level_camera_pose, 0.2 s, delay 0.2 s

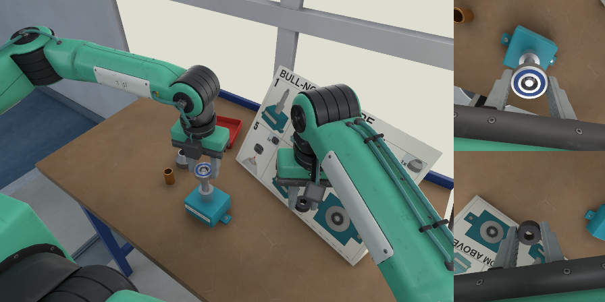R 131 466 335, 1 100 0, -100 1 6, 29. L -64 504 457, 0 100 0, 93 0 -37, 45. Base. Camera 1480, -2 70 71, 100 2 0
R533616334501600500400501506029 L484626364500600500593500463045 B500500500

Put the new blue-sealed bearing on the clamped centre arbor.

R533616334501600500400501506019 L484637364500600500593500463035
